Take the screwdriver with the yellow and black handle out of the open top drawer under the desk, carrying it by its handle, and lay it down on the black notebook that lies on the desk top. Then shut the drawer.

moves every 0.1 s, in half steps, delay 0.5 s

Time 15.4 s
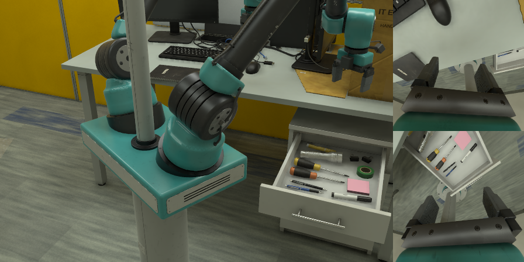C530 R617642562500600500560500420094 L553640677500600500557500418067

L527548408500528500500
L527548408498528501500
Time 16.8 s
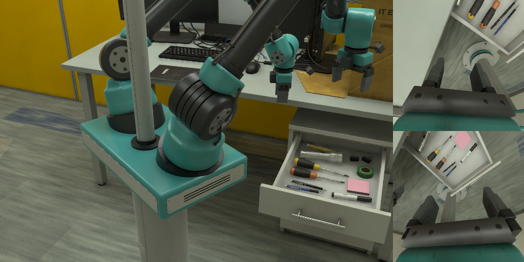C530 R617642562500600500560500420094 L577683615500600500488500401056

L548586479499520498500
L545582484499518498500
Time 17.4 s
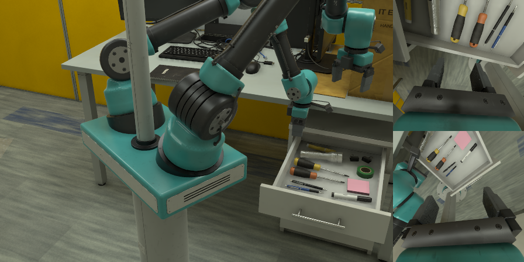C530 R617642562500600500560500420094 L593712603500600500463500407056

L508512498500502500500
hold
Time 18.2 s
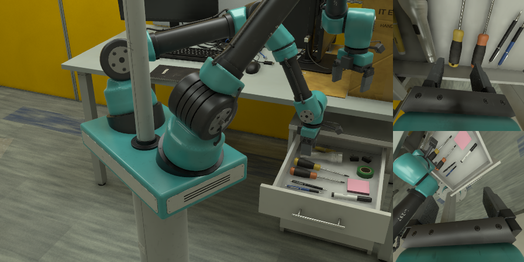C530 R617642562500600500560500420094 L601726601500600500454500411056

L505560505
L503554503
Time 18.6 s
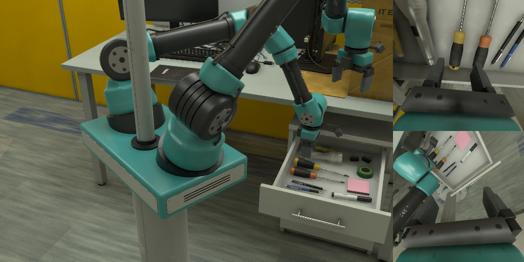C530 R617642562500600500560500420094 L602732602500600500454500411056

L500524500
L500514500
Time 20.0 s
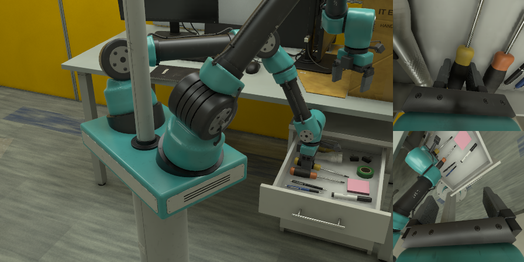C530 R617642562500600500560500420094 L603747603500600500455500411033

L500474500
L500452500
L499430498
L496412493
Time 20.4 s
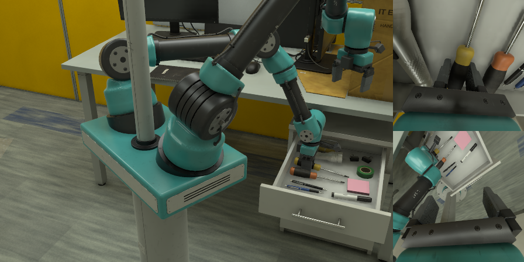C530 R617642562500600500560500420094 L603747603500600500455500411033

L491400488
L476400494
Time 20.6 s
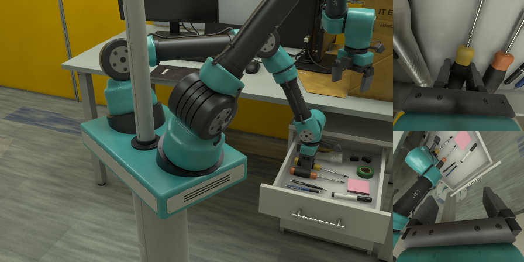C530 R617642562500600500560500420094 L603746603500600500455500411033

L459404503
L440420516
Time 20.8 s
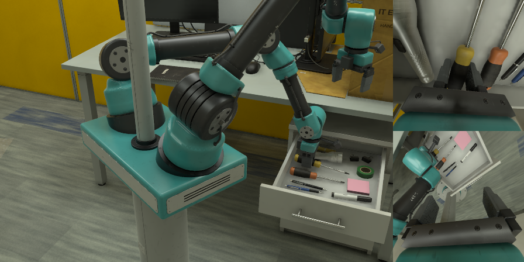C530 R617642562500600500560500420094 L603740603501600500455500411033

L426434526501502502500
L418444532
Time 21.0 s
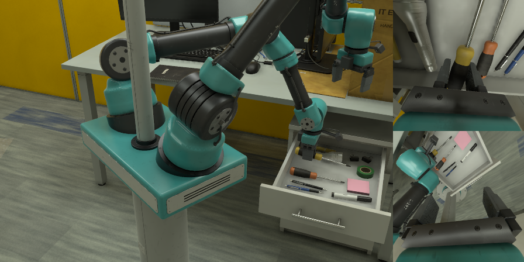C530 R617642562500600500560500420094 L603729602501600500455500411033

L414450535
L411452538
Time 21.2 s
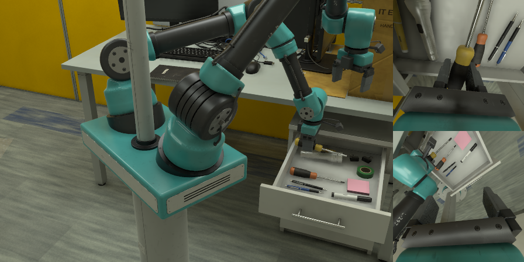C530 R617642562500600500560500420094 L599718601501600500455500411033

L410452536498502501500
L412452536
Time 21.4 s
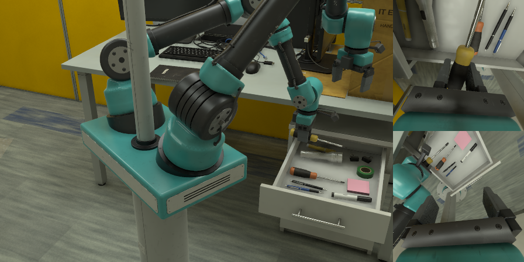C530 R617642562500600500560500420094 L592710603501600500455500411033

L415452537500502500500
L415452537
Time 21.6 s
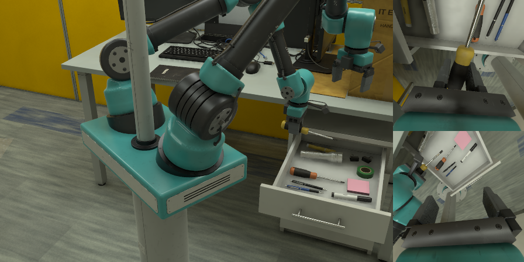C530 R617642562500600500560500420094 L583704607500600500454500411033

R499502498500500500460 L414452535
R497508495500498500460 L414452535
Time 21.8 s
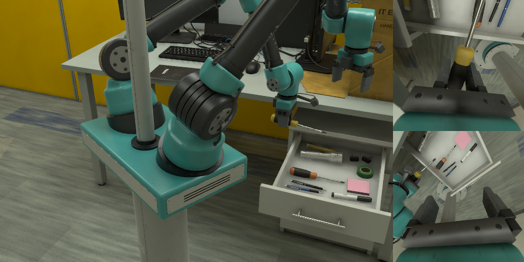C530 R617642562500600500560500420094 L573699611500600500454500411033

R493518487500496500460 L413454538500502500500
R487538474498494501460 L414456542
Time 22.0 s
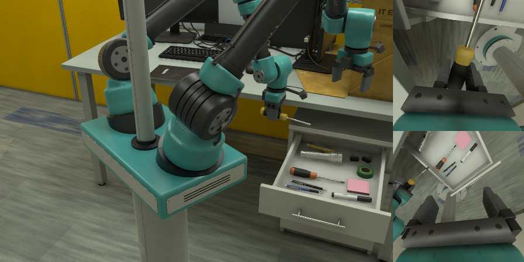C530 R617642562500600500560500420094 L564693615500600500453500412033

R479556460496490501460 L412456544498502501500
R475570451496486501460 L417462547
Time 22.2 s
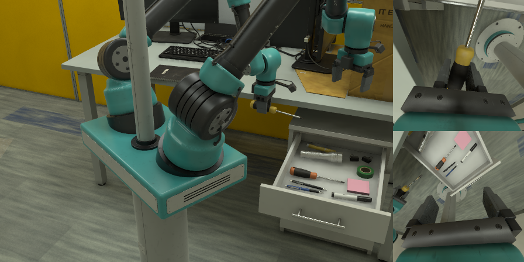C530 R617642562500600500560500420094 L554688619500600500453500412033

R471580444498484499460 L416464551501504502500
R470586440496484499460 L418470557
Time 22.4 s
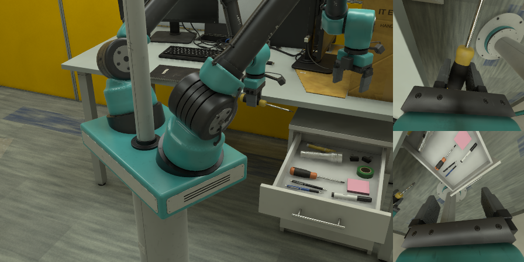C530 R616643561500600500561500421078 L545682623501600500452500412033

R470586440496484501462 L419474563500504500500
R470584442496486501500 L422480566500506500500
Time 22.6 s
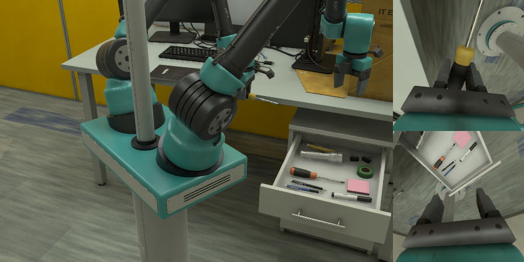C530 R614648558500600499563499422060 L535678628501600500452500412033

R470584442496486501500 L425484570500506500500
R470584442496484501500 L427490575501506502500
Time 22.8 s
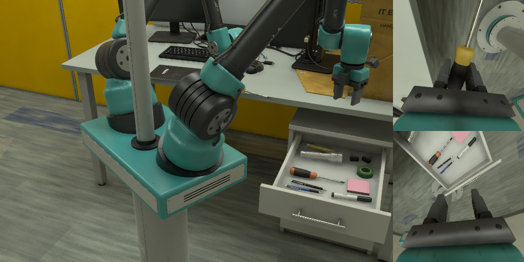C530 R612657552500600498567498426042 L525673633500600499451500413033

R468584442498484501500 L432494578502506501500
R468584442498484501500 L435498582502506499500
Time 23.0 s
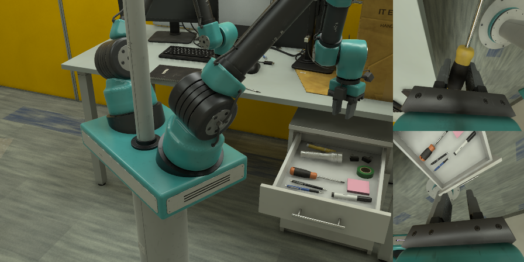C530 R608666546500600496572497430024 L516670640500600500450500414033

R470582442498482501500 L437502583500506500500
R472582443498482501500 L440504584500506500500
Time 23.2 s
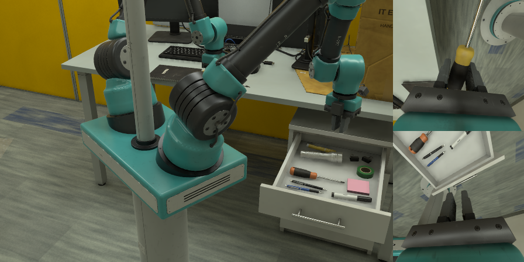C530 R605676539500600494575496434006 L507668647500600500447500415033

R470586442496484501500 L438504587500508500500
R471588446498486501500 L438504587501508502500
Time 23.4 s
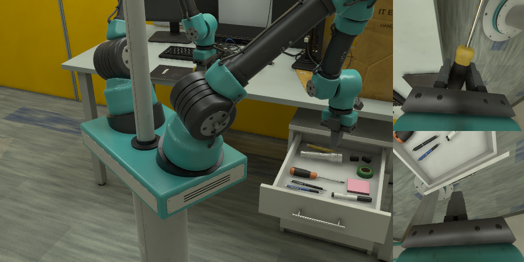C530 R602685533500600493579496439000 L499667655500600500445500416033

R475590451499488498500 L438504587502506501500
R480594458499490498500 L438506587502506499500
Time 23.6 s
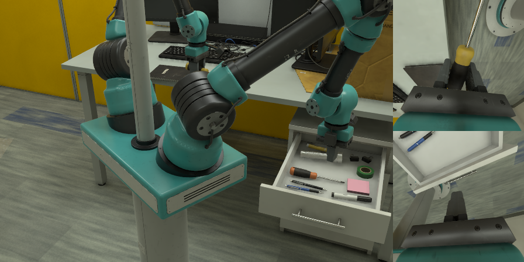C530 R598695526500600492583495444000 L492667664500600500443500418033

R483596467502492499500 L442512584500506500500
R488594476504494499500 L448520578501506502500
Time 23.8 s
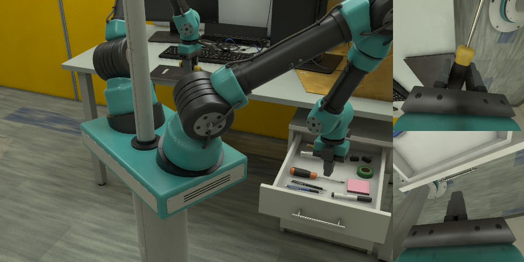C530 R595704520500600491586495450000 L485668673500600500441500419033

R492586484505496497500 L454528568501506502500
R495570491505498497500 L464532551
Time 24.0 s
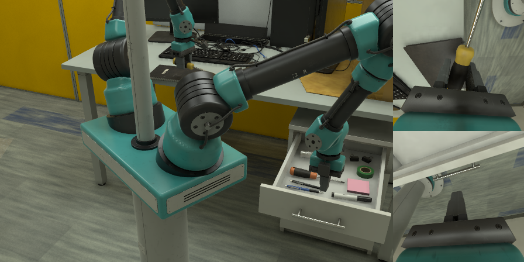C530 R592714514501599490589495454000 L478668683500600500439500421033

R498556494 L476534535
R499536496502500499500 L487526522
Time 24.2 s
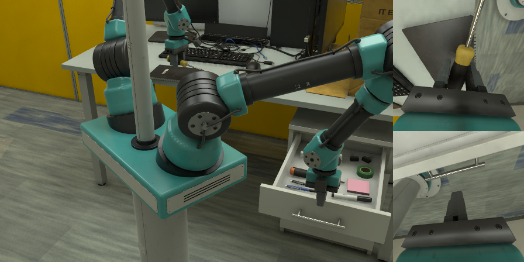C530 R590724509502599490590494457000 L471669692500600500437500422033

R499522498502500499500 L493516512
hold
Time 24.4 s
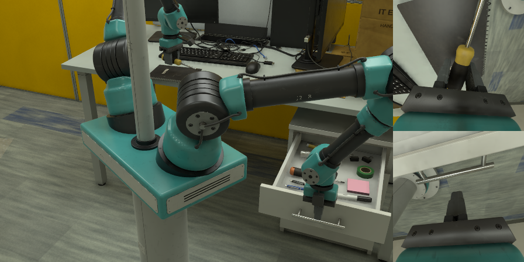C530 R588735507502600492591494459000 L465671700500600500435500424033

R500502500
hold
